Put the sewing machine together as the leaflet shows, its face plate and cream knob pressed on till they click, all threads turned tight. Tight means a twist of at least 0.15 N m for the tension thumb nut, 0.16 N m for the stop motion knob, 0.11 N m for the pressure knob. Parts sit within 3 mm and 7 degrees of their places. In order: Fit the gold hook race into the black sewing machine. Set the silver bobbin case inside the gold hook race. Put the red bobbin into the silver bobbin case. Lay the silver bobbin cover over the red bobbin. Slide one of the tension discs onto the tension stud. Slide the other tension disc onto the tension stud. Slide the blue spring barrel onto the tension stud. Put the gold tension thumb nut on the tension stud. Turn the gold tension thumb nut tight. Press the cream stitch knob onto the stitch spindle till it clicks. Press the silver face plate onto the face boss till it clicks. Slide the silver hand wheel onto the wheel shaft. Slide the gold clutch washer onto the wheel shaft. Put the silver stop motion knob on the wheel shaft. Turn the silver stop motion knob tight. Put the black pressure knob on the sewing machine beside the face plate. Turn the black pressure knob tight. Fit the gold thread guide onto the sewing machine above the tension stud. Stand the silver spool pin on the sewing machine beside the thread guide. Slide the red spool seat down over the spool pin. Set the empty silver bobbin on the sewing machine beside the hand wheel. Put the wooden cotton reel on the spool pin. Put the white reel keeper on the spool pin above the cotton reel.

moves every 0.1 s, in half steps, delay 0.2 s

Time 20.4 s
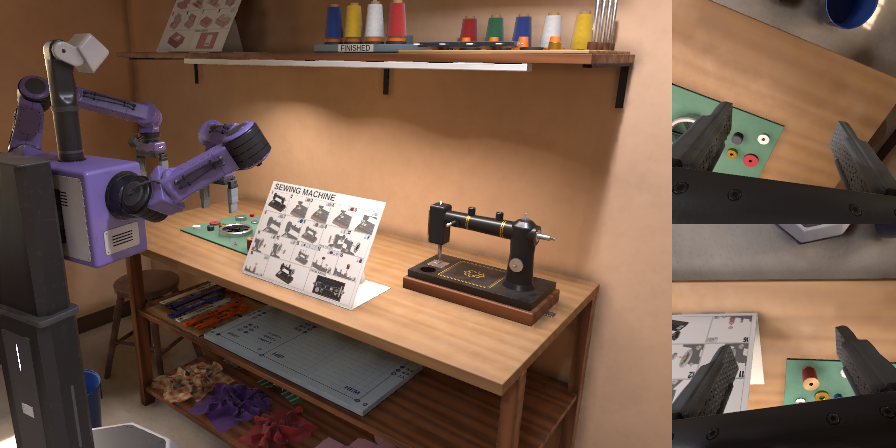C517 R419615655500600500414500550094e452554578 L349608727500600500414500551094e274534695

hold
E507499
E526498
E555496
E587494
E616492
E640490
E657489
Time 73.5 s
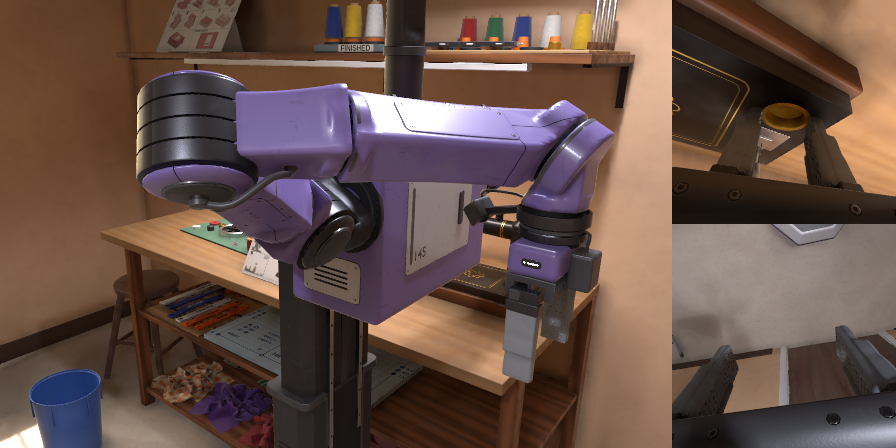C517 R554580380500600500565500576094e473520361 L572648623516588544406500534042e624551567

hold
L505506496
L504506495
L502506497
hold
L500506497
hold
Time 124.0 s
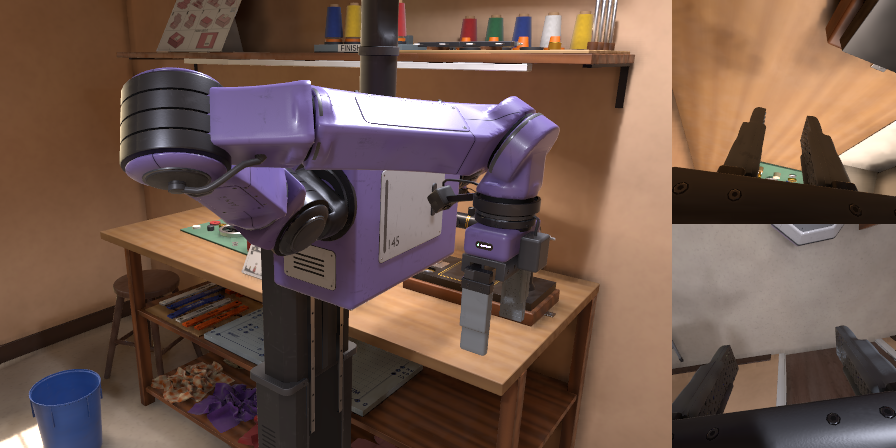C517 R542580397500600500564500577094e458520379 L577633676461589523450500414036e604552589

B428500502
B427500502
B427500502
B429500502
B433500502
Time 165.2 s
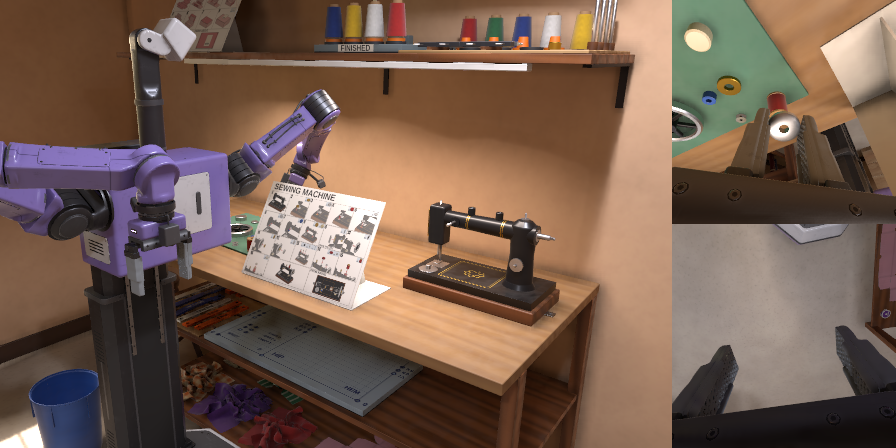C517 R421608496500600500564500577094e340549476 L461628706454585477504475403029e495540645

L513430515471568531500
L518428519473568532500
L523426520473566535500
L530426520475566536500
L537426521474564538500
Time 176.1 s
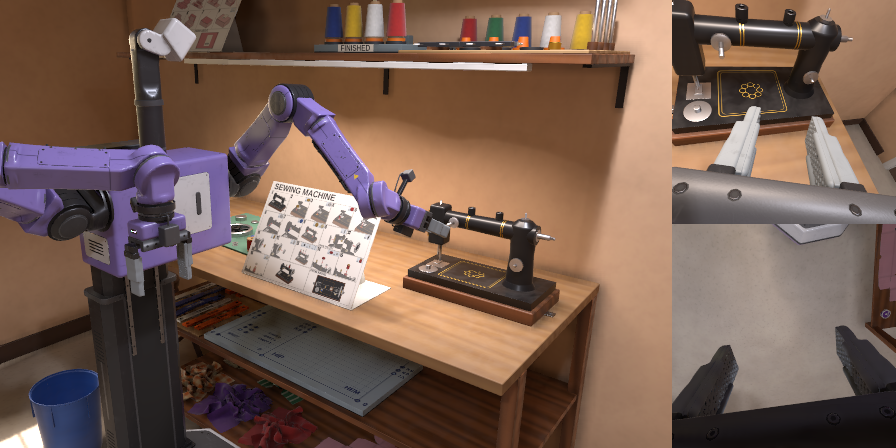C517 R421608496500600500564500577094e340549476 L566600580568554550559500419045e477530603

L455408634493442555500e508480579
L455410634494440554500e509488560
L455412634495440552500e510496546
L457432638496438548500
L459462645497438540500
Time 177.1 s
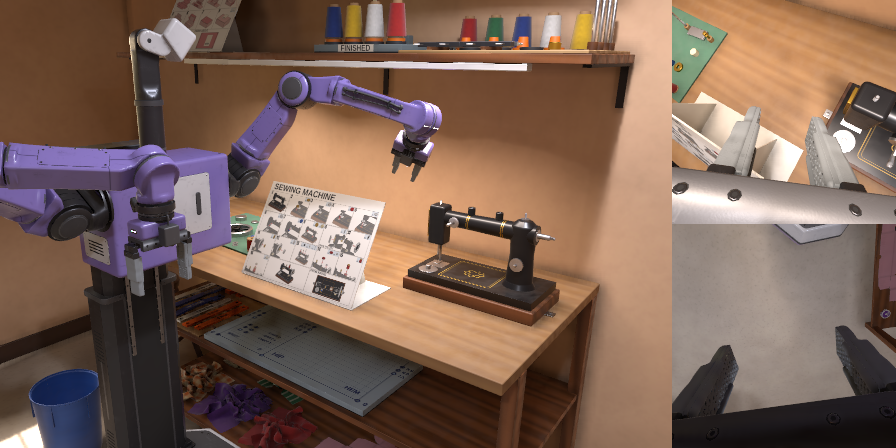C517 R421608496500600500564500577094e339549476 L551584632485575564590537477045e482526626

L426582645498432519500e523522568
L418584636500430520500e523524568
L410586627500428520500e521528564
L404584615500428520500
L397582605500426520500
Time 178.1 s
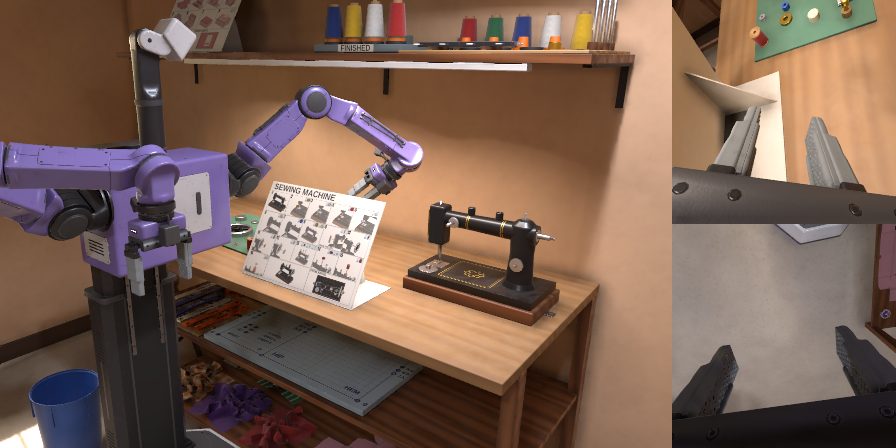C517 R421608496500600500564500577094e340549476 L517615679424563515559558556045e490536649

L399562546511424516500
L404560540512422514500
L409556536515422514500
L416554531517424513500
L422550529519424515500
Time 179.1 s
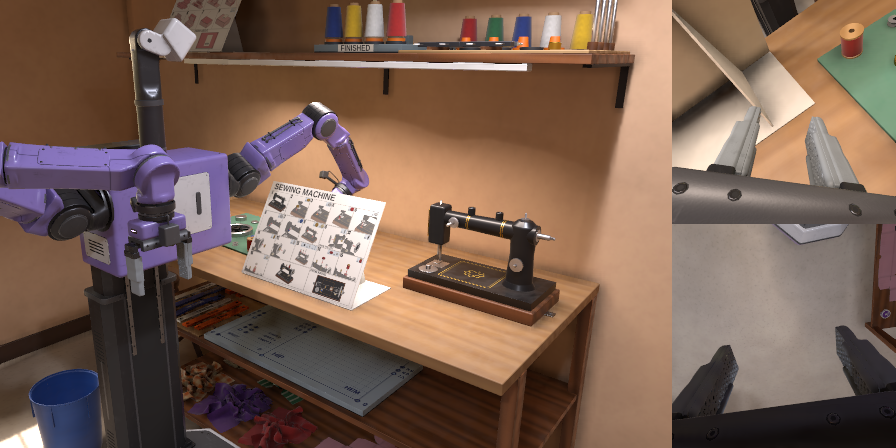C517 R421608496500600500564500577094e340549476 L484637694435555447470545584045e493551665

L452534549535430510500
L456532557538430509500
L460528562540432508500
L461524571542434507500
L460518578546436505500
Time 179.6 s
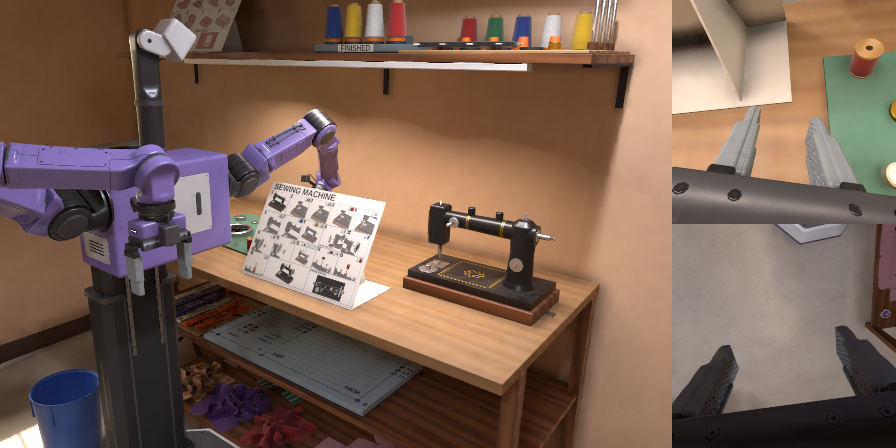C517 R421608496500600500564500577094e340549476 L474644703460566436430523567045e492557672

L461512586549436505500
L463506595550438503500
L462498602552440505500
L462490609553442503500
L462478615556444503500
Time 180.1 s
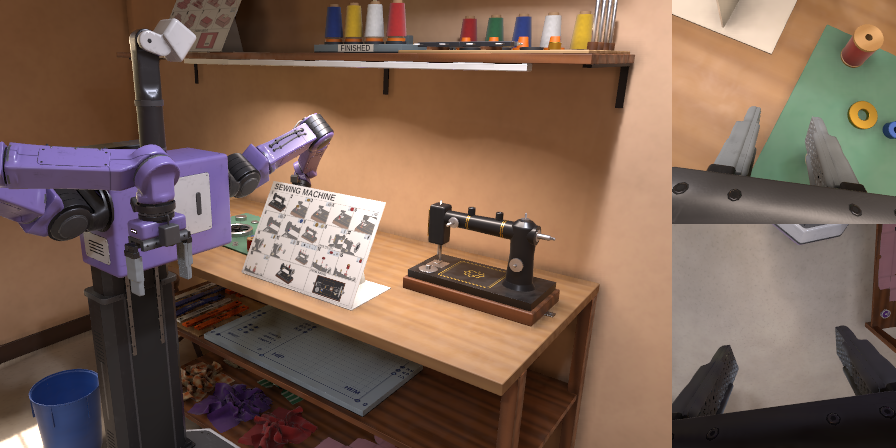C517 R421608496500600500564500577094e340549476 L467646720484584448407504536045e490560676

L461468619558444499500
L461456624561448499500
L459446625561450499500
L465446614554458499500
L472452592544466498500
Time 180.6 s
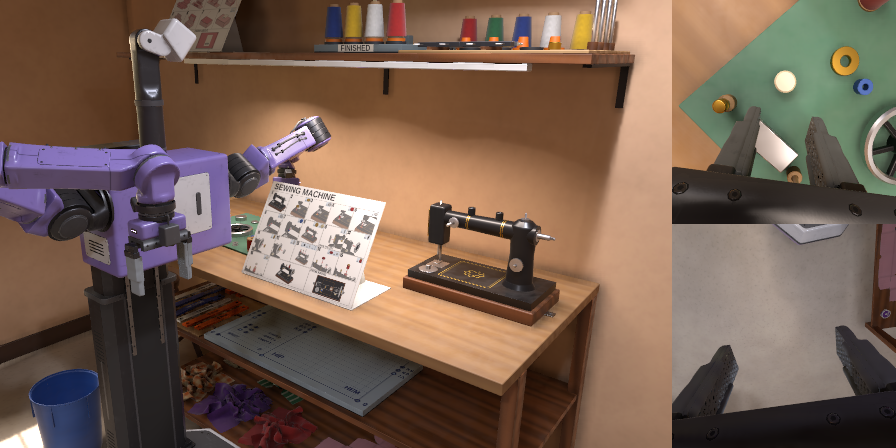C517 R421608496500600500564500577094e340549476 L460640743497598480400497499045e488562679

L483466562531478499500
hold
hold
hold
hold
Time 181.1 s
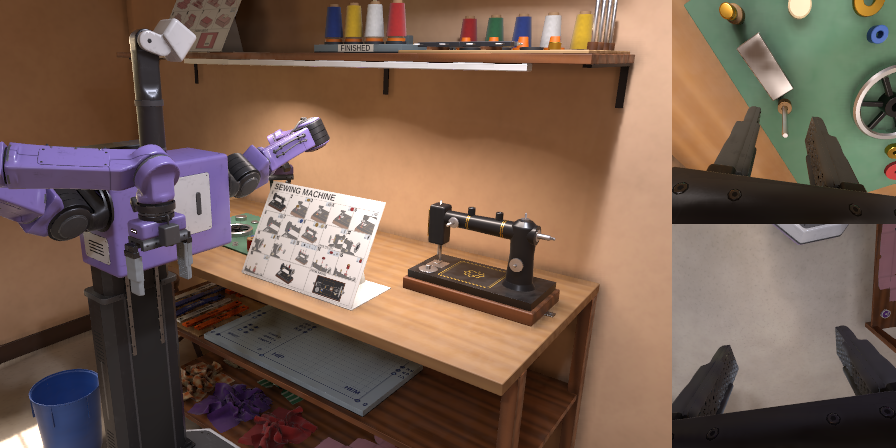C517 R421608496500600500564500577094e340549476 L456634755500600500401500483045e488562679

L500500500
hold
hold
B497500500
B486500500
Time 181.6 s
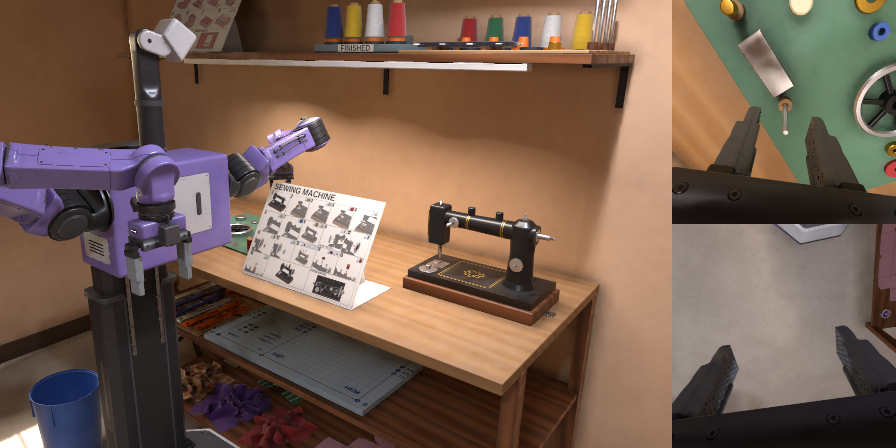C517 R421608496500600500564500577094e340549476 L456634755500600500401500483045e488562679

B470500500
B455500500
B446500500
B442500500
B445500500
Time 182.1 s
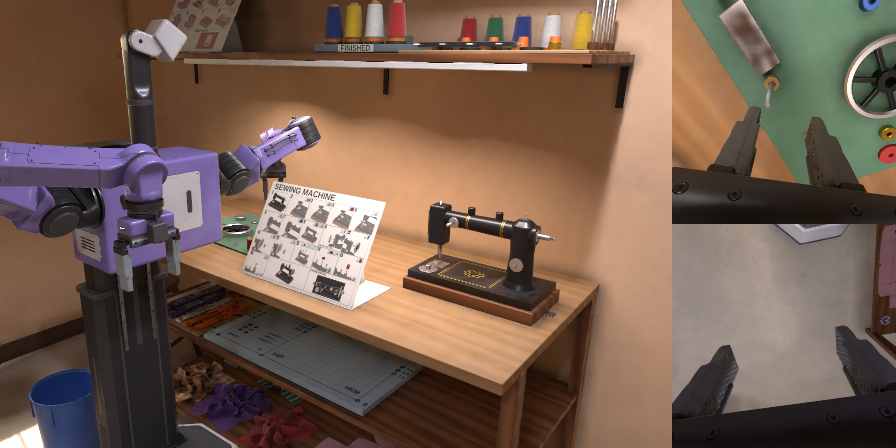C517 R409608506500600500564500577094e327549486 L443634766500600500401500483045e475562690

B455500500
B469500500
B485500500
hold
hold
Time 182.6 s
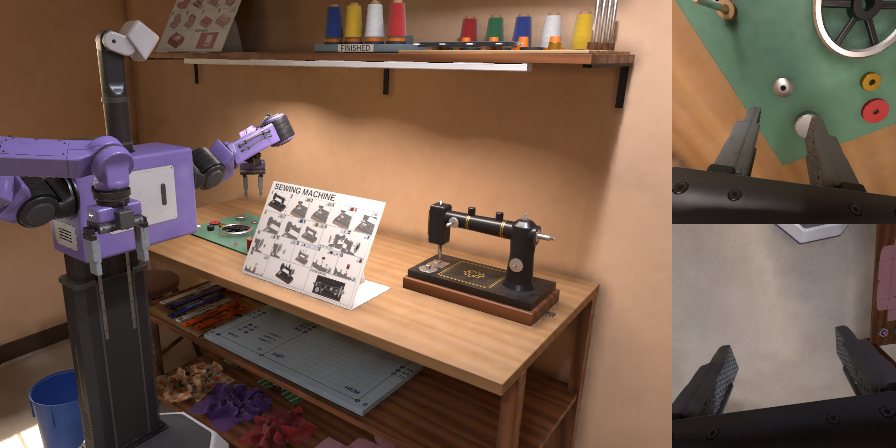C517 R392608520501600500564500577094e311549500 L427634780500600500401500483045e459562703

hold
hold
hold
hold
L501502498
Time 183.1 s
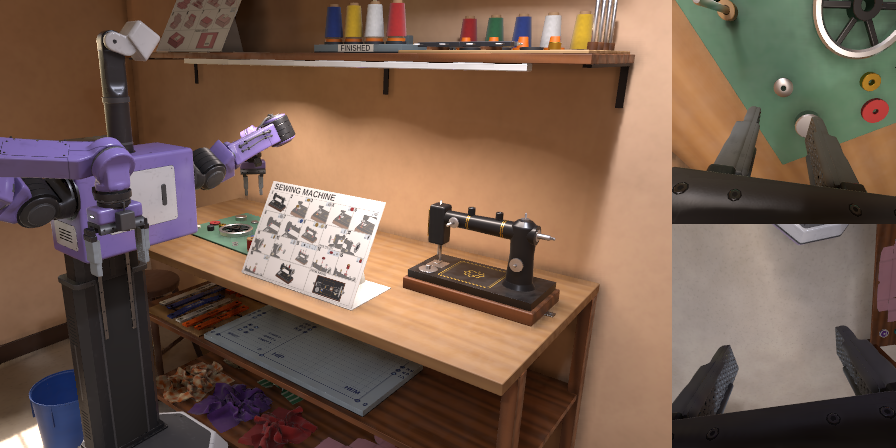C517 R393608520500600500564500577094e312549499 L428634779500600500401500483045e460562703

L501510498
L501526498e504514501
L500550500e505530506
L501572498
L503588500
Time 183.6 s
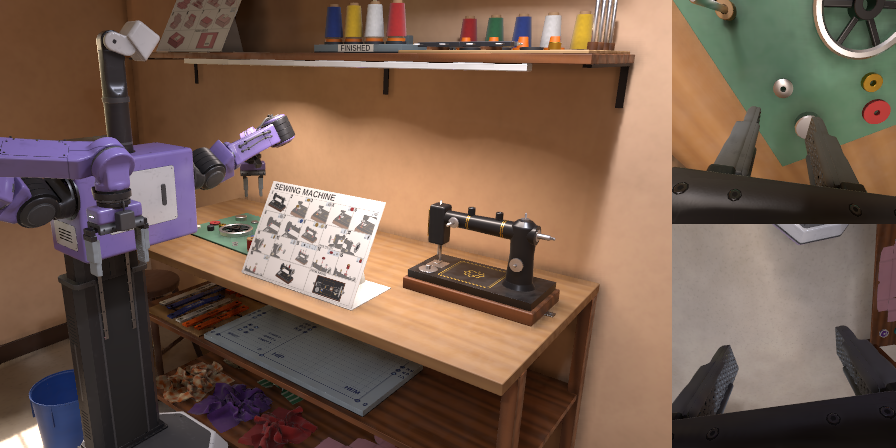C517 R393608519500600500564500577094e312549499 L428637779500600500401500483045e460563703

L503594500498500499500
L501588498
L500576497
L501556498
L501538498
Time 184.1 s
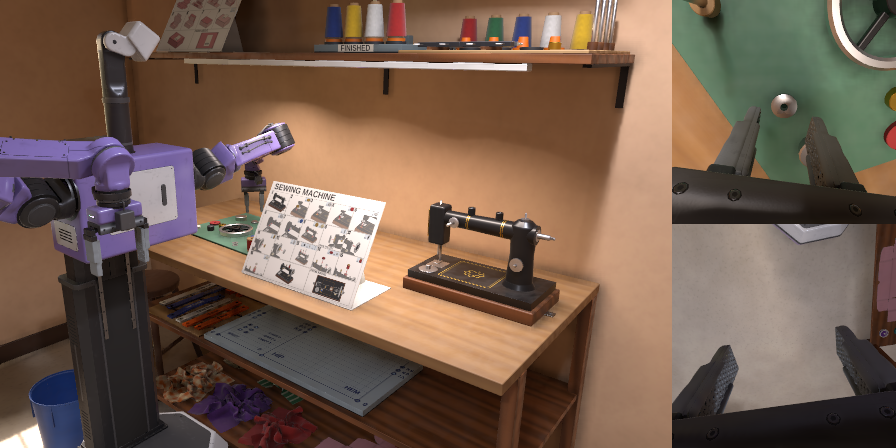C517 R393608519500600500564500577094e312549499 L429654779500600499401500483045e459570706

L500522500
hold
hold
L500500500
hold
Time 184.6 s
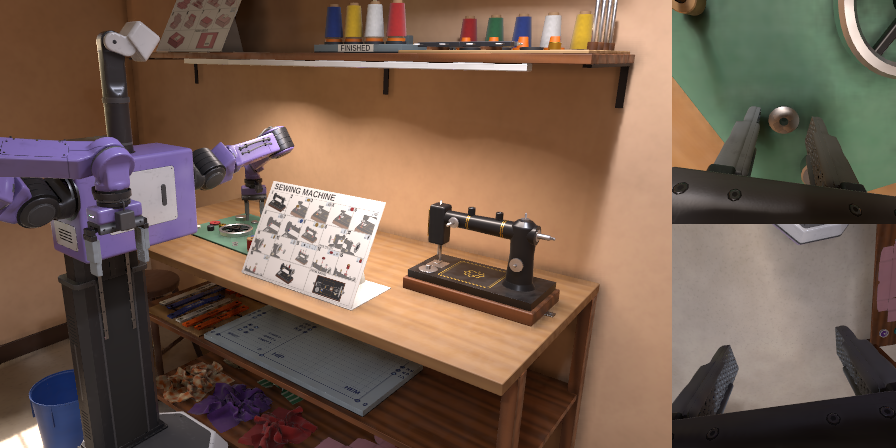C517 R393608519500600500564500577094e312549499 L428659779500600499401500483045e458572707

hold
hold
hold
hold
hold
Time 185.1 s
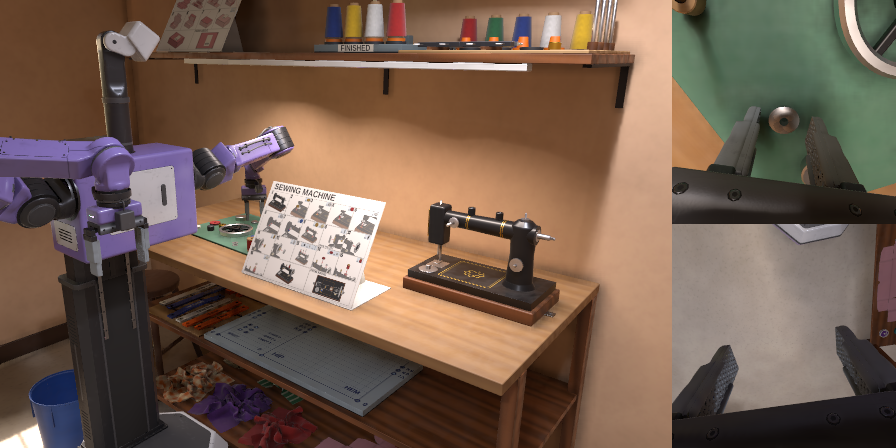C517 R393608519500600500564500577094e312549499 L429659779500600499401500483045e459572707

hold
hold
hold
L500506500
L500512500
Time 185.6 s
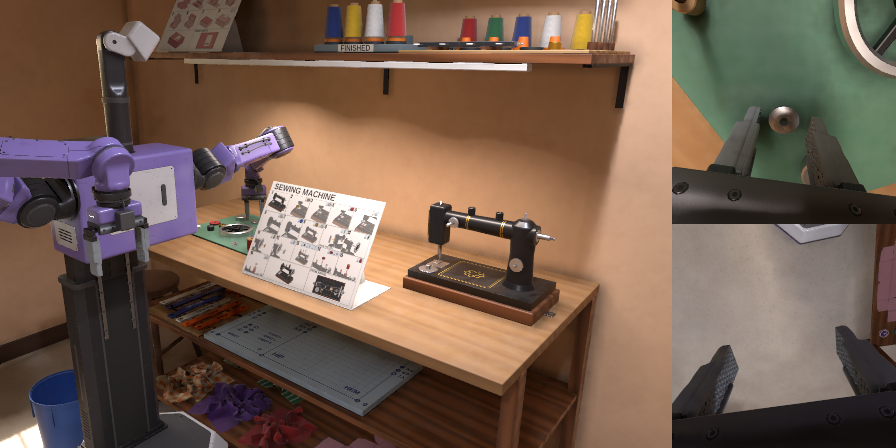C517 R393608519500600500564500577094e312549499 L429659779500600499401500483045e459572707

L500518500502500501500
L500518500
L502514501
hold
L500502500
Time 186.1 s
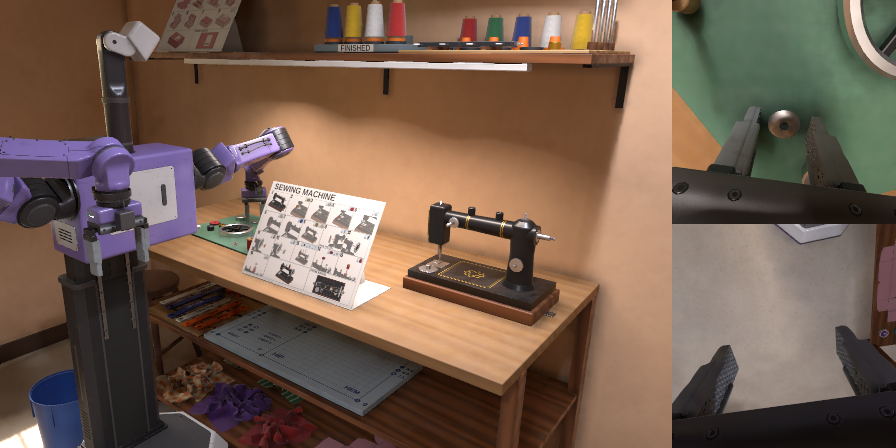C517 R393608519500600500564500577094e312549499 L429661779500600500401500483045e458573708

L500500500500500500460
L498500499500500500460
L500500500500500500464
hold
hold
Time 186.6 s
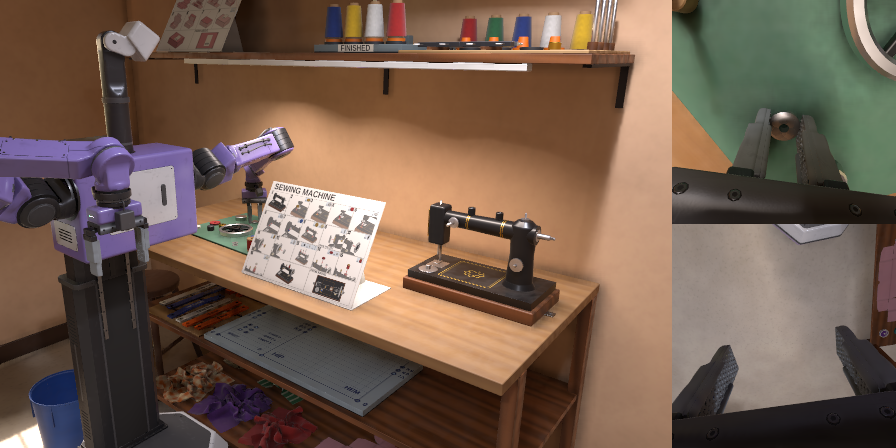C517 R393608519500600500564500577094e312549499 L429662779500600500401500483027e458573708

hold
hold
hold
hold
hold
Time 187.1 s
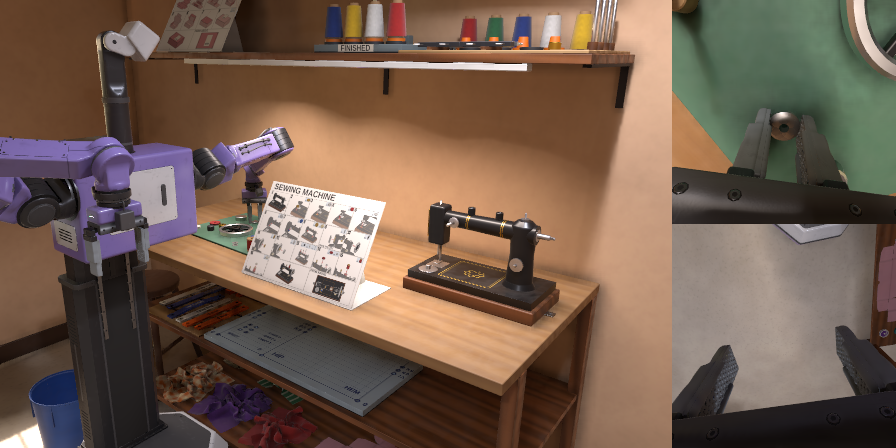C517 R393608519500600500564500577094e312549499 L429662779500600500401500483027e458573708

hold
hold
hold
hold
hold
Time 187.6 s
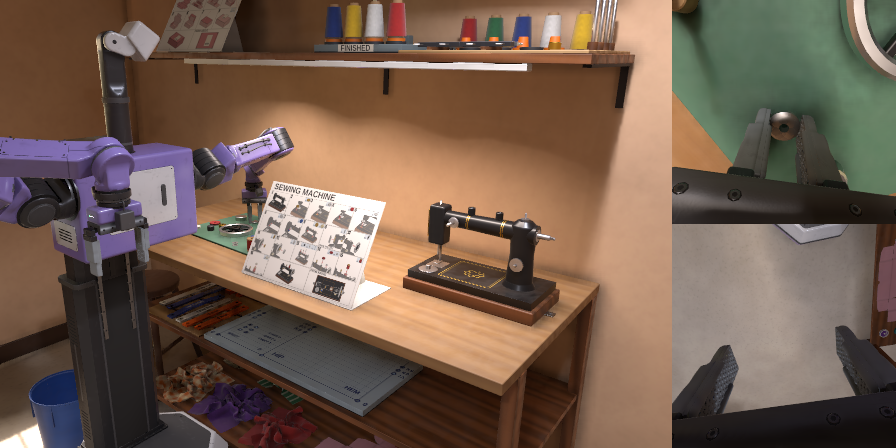C517 R393608519500600500564500577094e312549499 L429662779500600500401500483027e458573708

hold
hold
hold
hold
hold
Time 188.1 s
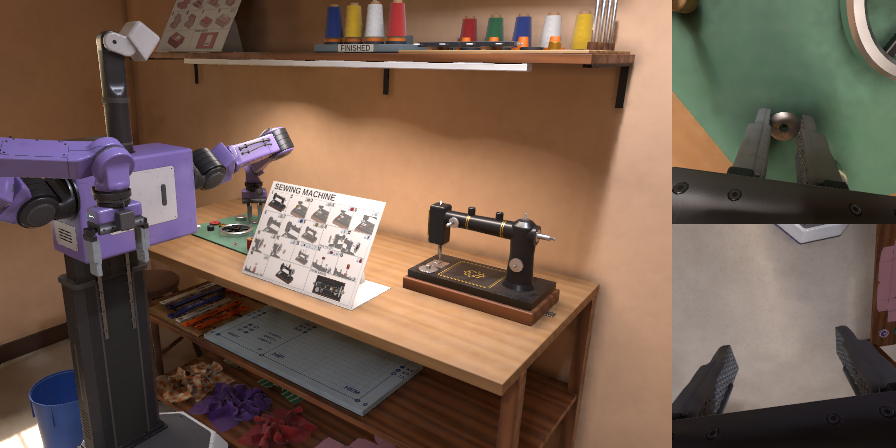C517 R393608519500600500564500577094e312549499 L429662779500600500401500483027e458573708

hold
L500492500
L500482500
L500460500
L503438500
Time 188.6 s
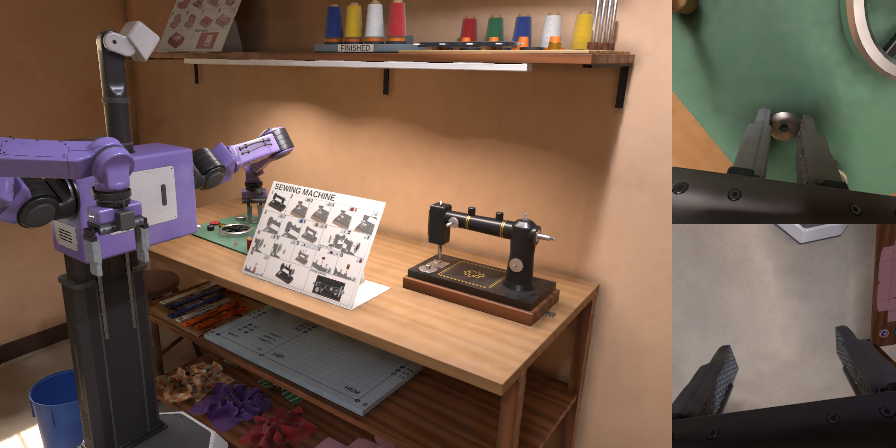C517 R393608519500600500564500577094e312549499 L429660779500600500401500483027e458573707

L514406495500500497500
L527378491498498493500
L551354486496494489500
L574346479495492486500
L596368470492492484500
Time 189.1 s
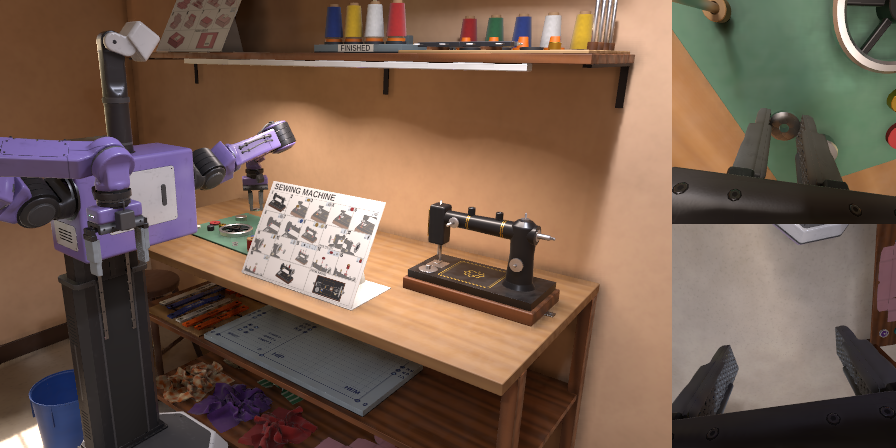C517 R393608519500600500564500577094e312549499 L432643778502600500402502482027e461565703

L606404460488494483500
L589458447481508488500e507460468
L561504434475524496500e509482479
L524534420468542506500e510500487
L494548412465556513500e512510491
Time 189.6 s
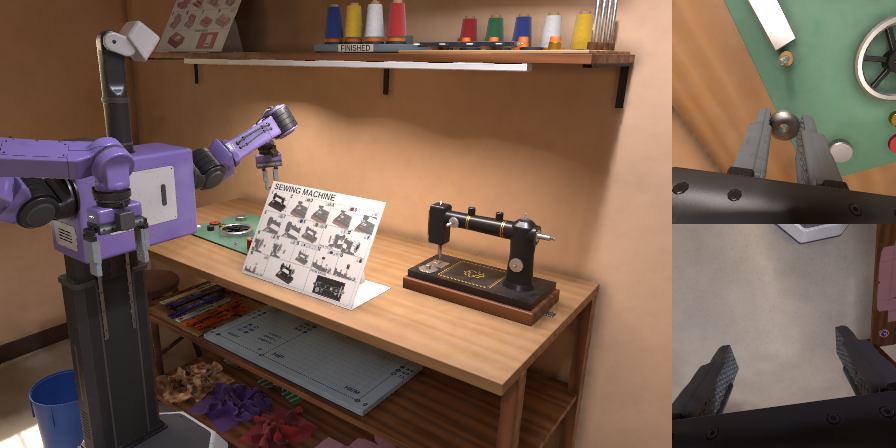C517 R393608519500600500564500577094e312549499 L449626770510599492402509482027e462554695

L478544410462564516500
L471538410462570516500
L470530414461572515500
L469524418462572514500
L471516422460572512500
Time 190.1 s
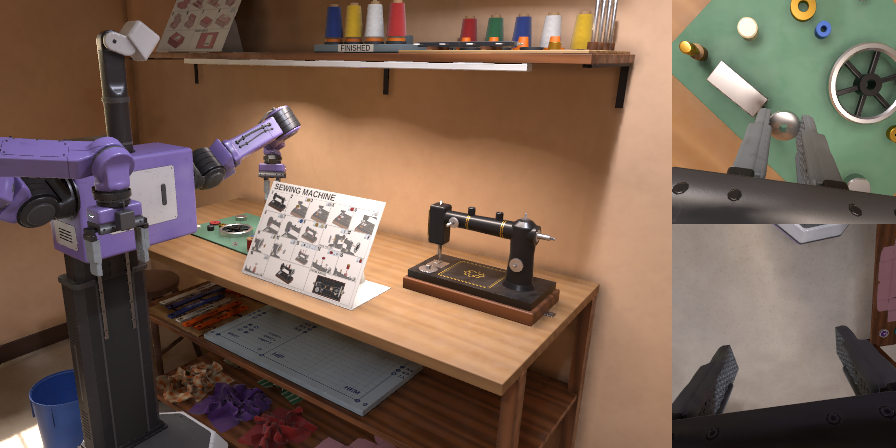C517 R393608519500600500564500577094e312549499 L447635753492594467403500522027e465555693

L474510429461572511500
L477504435463572509500
L479500441464572508500
L483496449462572506500e520504467
L487492455462572506500
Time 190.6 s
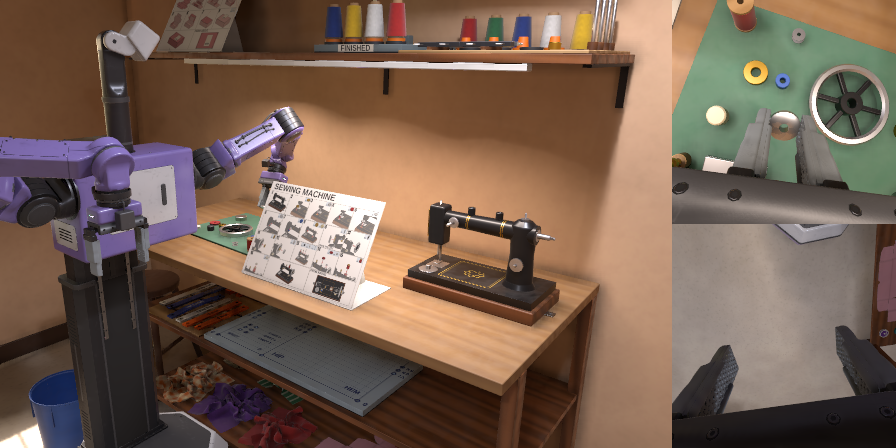C517 R393608519500600500564500577094e312549499 L441637738464581455428506569027e468556688

L490488460462572506500
L497486465464572505500
L500484470464572505500
L504484475464572505500
L510482480465574506500
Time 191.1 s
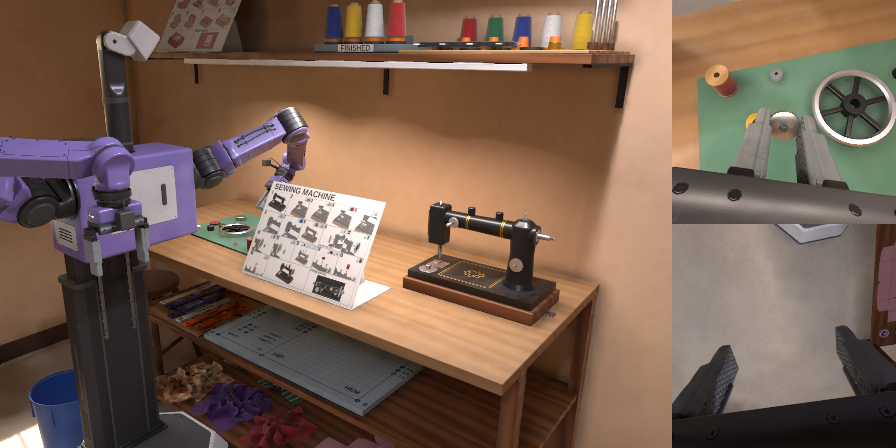C517 R393608519500600500564500577094e312549499 L440635731442570459463522590027e471555681

L515480484465574506500
L523478487467574507500
L529478489467572507500
L536476490468572508500
L543474493468572508500e504482440
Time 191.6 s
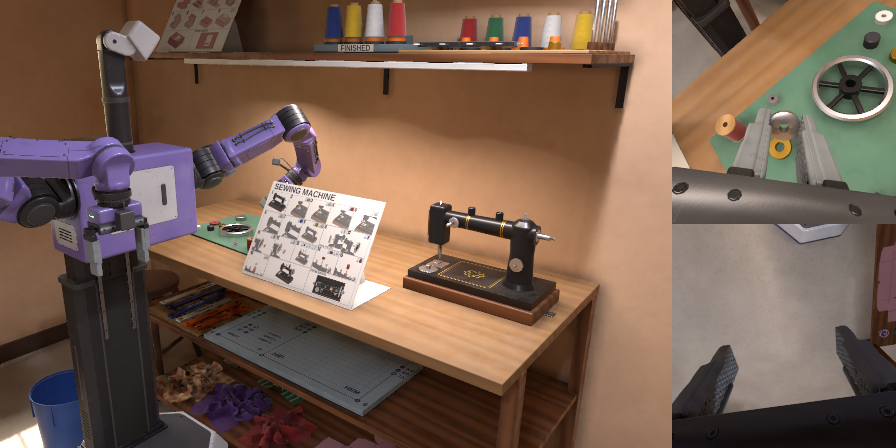C517 R393608519500600500564500577094e312549499 L443631728423559478507543590027e473552671

L552474495470574510500
L556472495470574510500
L565472494471574511500
L573468490473574512500
L584466489476576512500
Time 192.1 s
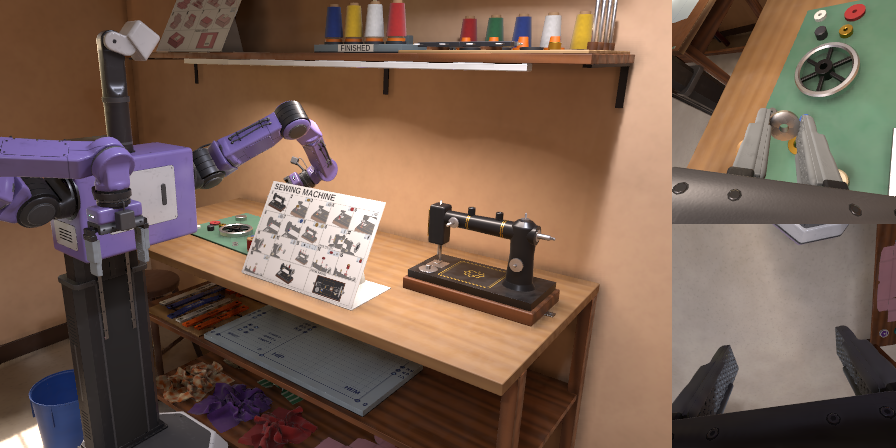C517 R393608519500600500564500577094e312549499 L453626727415552507543562566027e473548660

L592464485479578514500
L600462481481578515500
L608458474482578517500
L617454466484578518500
L623452458488580519500
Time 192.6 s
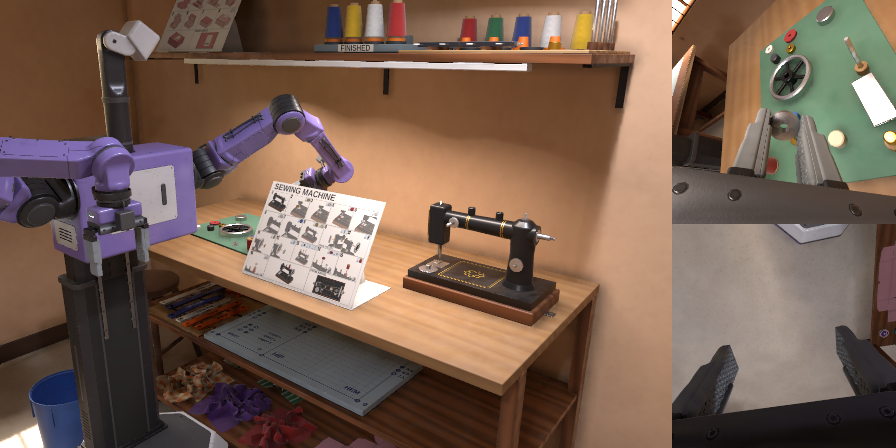C517 R393608519500600500564500577094e312549499 L470619724423548542561574527027e470543649

L629448447491580518500
L633444438494580521500
L636438428497578520500
L638436419501578521500e466486439
L637432406504576521500e464488439
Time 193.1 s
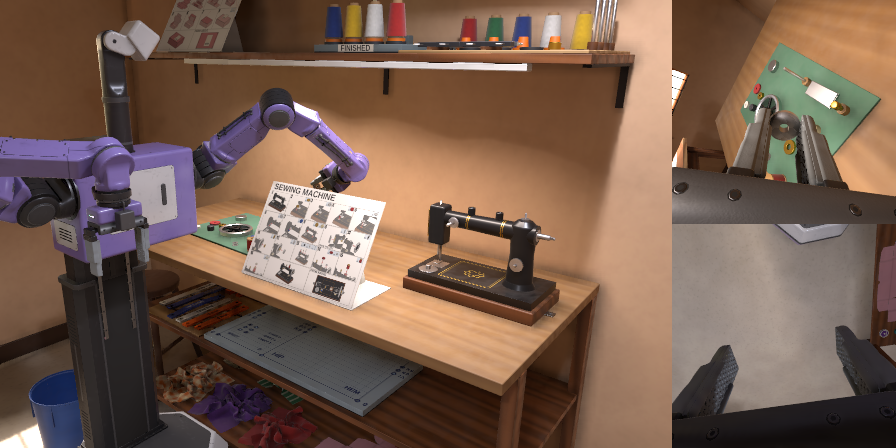C517 R393608519500600500564500577094e312549499 L495609714449543574555583490027e464538637

L635428397508574519500
L632424384511572519500
L628422376514572518500
L620420367517568518500
L613420360519566515500
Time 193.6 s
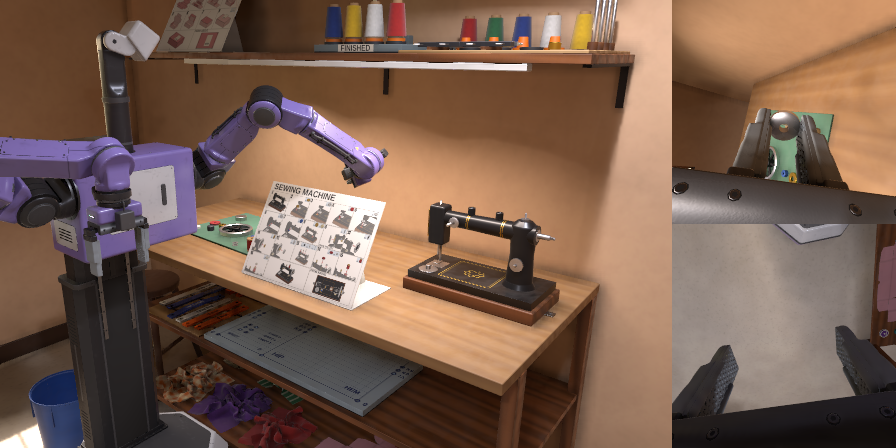C517 R393608519500600500564500577094e312549499 L522595694486534593533590472027e457536626

L602420354522562514500
L594420348523560513500
L585418343524558511500
L577418340525556509500
L566418336530554508500
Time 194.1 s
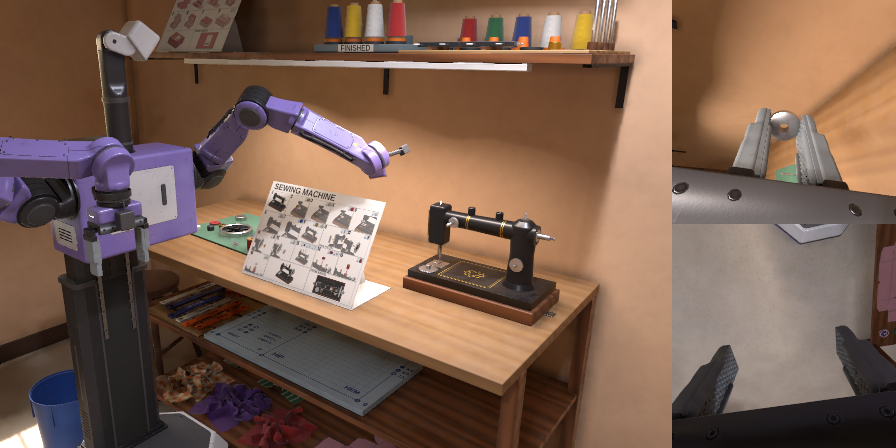C517 R393608519500600500564500577094e312549499 L543578662527520594510597476027e451537618

L554420332531552506500
L545422330531550506500
L539426338529546505500
L531438365523538503500e488506483
L522454399517528501500e498502496
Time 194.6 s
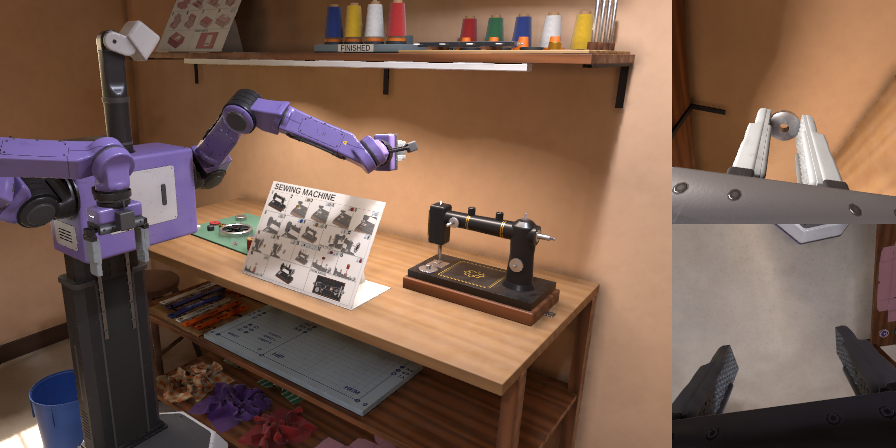C517 R393608519500600500564500577094e312549499 L553564633554506584501600492027e445539610

L513472440510518500500e502498504
Le504498505
hold
L501498498
hold
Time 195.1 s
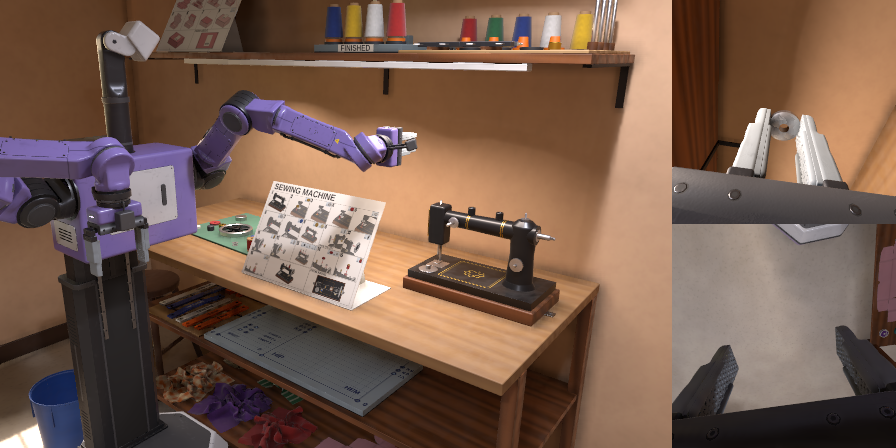C517 R393608519500600500564500577094e312549499 L556558619565500576500600500027e445539610

hold
hold
B501500500
B510500500
B525500500
